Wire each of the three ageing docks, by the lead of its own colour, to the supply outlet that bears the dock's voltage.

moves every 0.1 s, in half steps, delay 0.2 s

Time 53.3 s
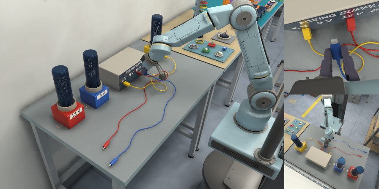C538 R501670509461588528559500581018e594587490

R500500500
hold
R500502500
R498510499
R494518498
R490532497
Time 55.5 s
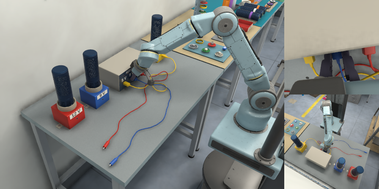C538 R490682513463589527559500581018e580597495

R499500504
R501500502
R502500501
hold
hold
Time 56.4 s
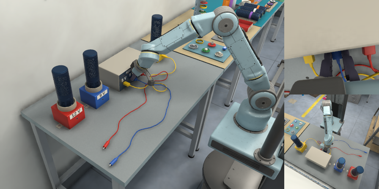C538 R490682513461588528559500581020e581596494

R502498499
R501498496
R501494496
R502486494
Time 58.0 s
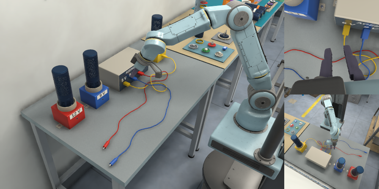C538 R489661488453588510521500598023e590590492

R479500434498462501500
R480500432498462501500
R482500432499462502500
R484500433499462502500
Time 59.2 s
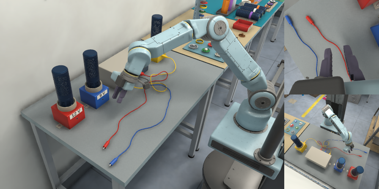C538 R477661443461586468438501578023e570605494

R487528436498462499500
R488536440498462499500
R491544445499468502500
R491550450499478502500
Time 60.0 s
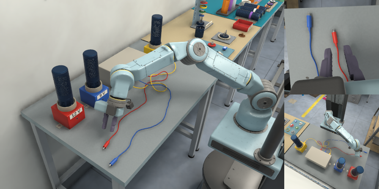C538 R472676418480586453409501541023e552627484

hold
hold
hold
hold
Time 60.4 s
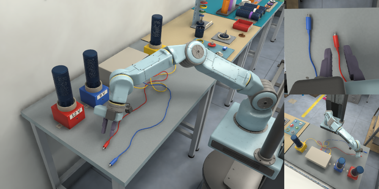C538 R471678416479586453408500540023e551628483

R497506495
R495514488500502500500
R493524481
R491530481500502500500
R494532486
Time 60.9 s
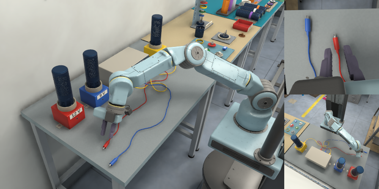C538 R470680415479586453409500541023e551629482

R498532493
R499526498
R498520499500500500477
R499512502
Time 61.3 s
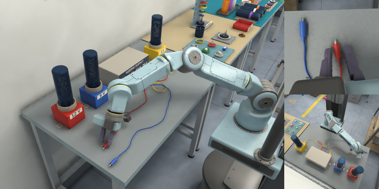C538 R469687412479586453409500541023e549633480

R499504502
R497500503
R495500503
hold
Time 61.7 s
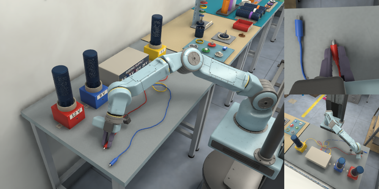C538 R469689412479586453409500541012e548634480

hold
R498490501
R497478503
R495464505500504500500
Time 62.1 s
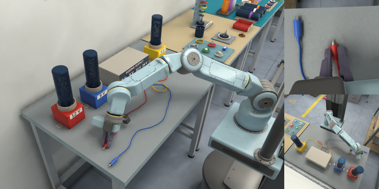C538 R469689413479586453409500541011e548635480

R494456507499508498500
R493460509492518498500
R493468509488528497500
R494474507488532497500
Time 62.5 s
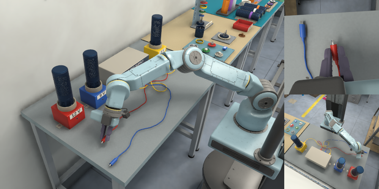C538 R467681414477585453411501546011e549632479

R492478506488534497500
R491478508488534497500
R491480510488534497500e512480508
R493480509488534497500
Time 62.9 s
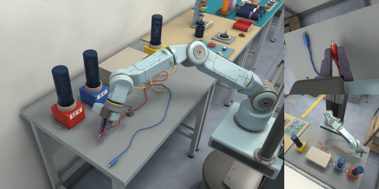C538 R466676415469582452423507563011e552627481

R493482510488534497500
R490480512488532497500
R488482513488534497500
R490486514488534497500
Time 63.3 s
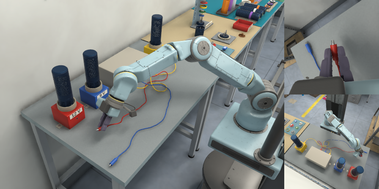C538 R464671418457578455445517582011e555622482

R489488516488534497500
R486490521488534497500
R486492519489534495500
R488496520489532495500
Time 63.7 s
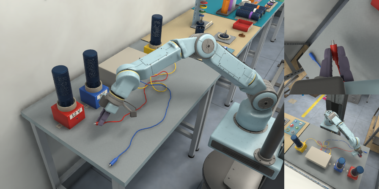C538 R461668421448575460468526591011e559617480

R488500521488532497500
R488500521488534497500
R486500521488534497500
R486504521488534497500
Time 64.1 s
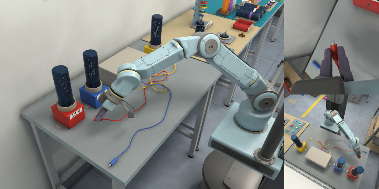C538 R458667426441574467492535593011e561614477

R486506521488534497500
R488504520488534497500
R488504521488534497500
R486506521488534497500
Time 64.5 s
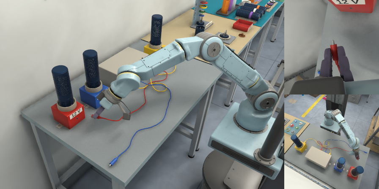C538 R455668430436573476517544588011e562613472

R486510519488534497500
R486512519488534497500
R484514520490530497500
R484516518495520496500
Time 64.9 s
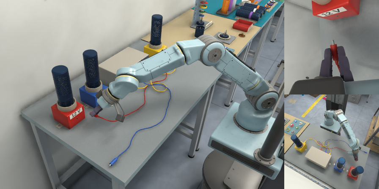C538 R453670435433573487540551576011e563614466

R487516515
R493508509500502500500
hold
hold
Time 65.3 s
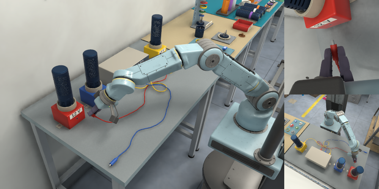C538 R450673438433574492550552569011e561617463

hold
R497508495
R490516491
R479530486499502502500
R473536484
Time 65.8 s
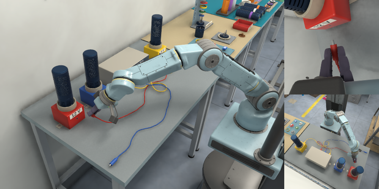C538 R449674438433574493550553569011e560618463

R474534490500502500500
R475522501
R476508510
R477502514
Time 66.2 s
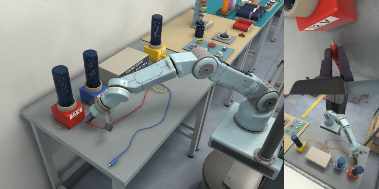C538 R444681435432573493551553568011e556625460

R482500512
R487500509
R489500509
R489500509
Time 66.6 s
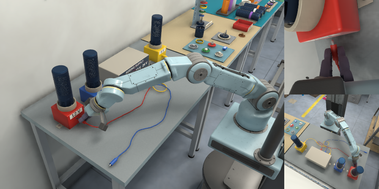C538 R439682438432573493551553568011e552631462

R488500511
R487498515
R487498517
R484498518
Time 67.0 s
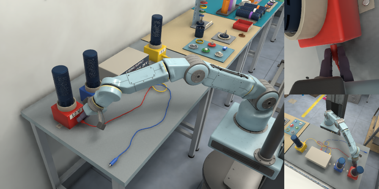C538 R438682439433574493551553568011e550634463

R487498517
hold
hold
R495498511
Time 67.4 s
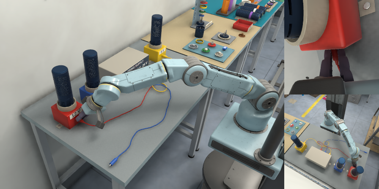C538 R437682440433574492551553568011e549635463

R498498506
R501498502
R504498501
hold
hold
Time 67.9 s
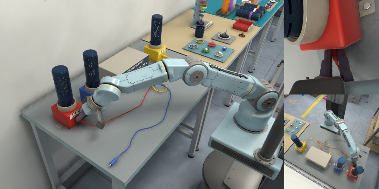C538 R437682440433573493550553568011e550635463

R500500500500500500500
hold
hold
hold
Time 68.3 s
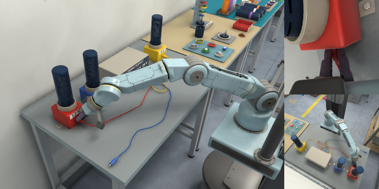C538 R437682440432573493550553568011e550635463

R500500500500500500513
hold
hold
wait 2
R501498498
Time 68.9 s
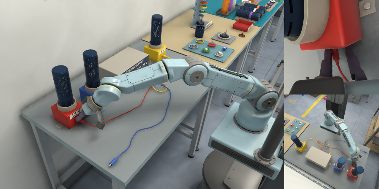C538 R437682440432573493550553568025e550635463

R501496496
R504488499500502500500
R510480503
R518466503
R527450501502496501500
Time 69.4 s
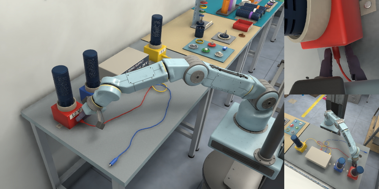C538 R437681439432573493551553568025e550634463

R535442495506486502500
R536450490510476501500
R534462485513470499500
R531468480512466501500
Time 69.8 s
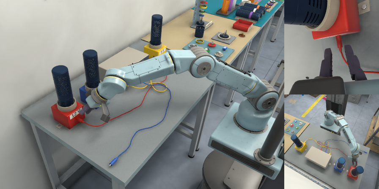C538 R443671439432573492547552571025e556624464

R530474473512464501500
R532478469514466502500
R530484467514466502500
R529486465514466502500
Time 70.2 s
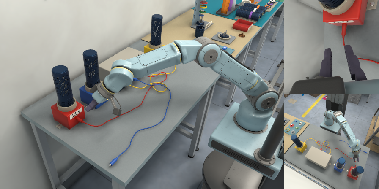C538 R450663435435573482527545585025e560616469

R527492464514466502500
R529496458514464502500
R528498460512466501500
R528500460512466501500
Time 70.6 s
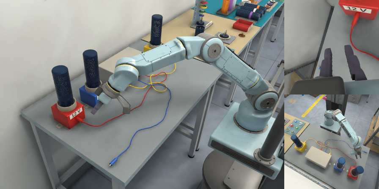C538 R456660427439575474503535594025e563613471

R526502460514466502500
R526506460514466502500
R529508458512466501500
R528512460512466501500
